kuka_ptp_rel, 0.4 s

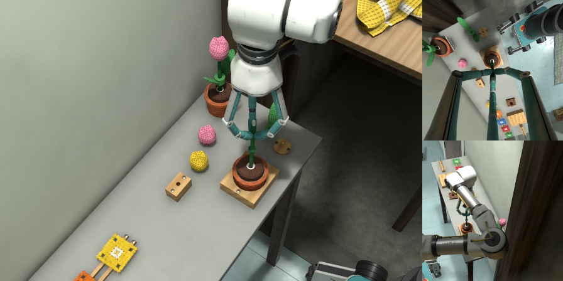R joints 111 37 -88 133 107 -89 -23, 431 -33 190, -2 1 -100, -49 87 2, 2, tips 0 -7 198, 7 5 199, -6 4 199. Torso joints 280. Camera 245 423 911, 28 -47 -84, -88 -48 -3

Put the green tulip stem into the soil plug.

PTP_REL {A1 -1.83, A2 0.08, A3 -1.44, A4 0.69, A5 -2.81, A6 0.99, A7 0.34}
GRIP(5.2)
